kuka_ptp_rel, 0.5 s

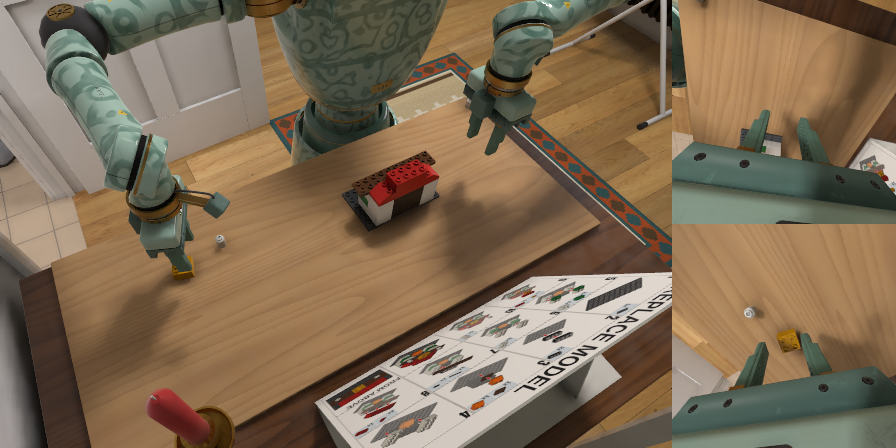R joints 110 93 -96 101 -125 108 -94, 425 -555 851, -1 1 -100, 93 -37 -1, 46. L joints 114 15 -96 100 128 -101 27, 485 -8 887, 0 0 -100, 100 2 0, 39. Torso joints 198. Base. Camera 872 -528 1470, -50 28 -82, 49 87 0

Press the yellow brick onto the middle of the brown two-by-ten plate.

R: PTP_REL {A1 -1.11, A2 0.46, A3 -0.35, A4 -2.06, A5 0.63, A6 -1.90, A7 -6.30}
L: PTP_REL {A1 0.03, A2 -0.05, A3 -0.01, A4 -0.01, A5 0.02, A6 -0.01, A7 0.04}
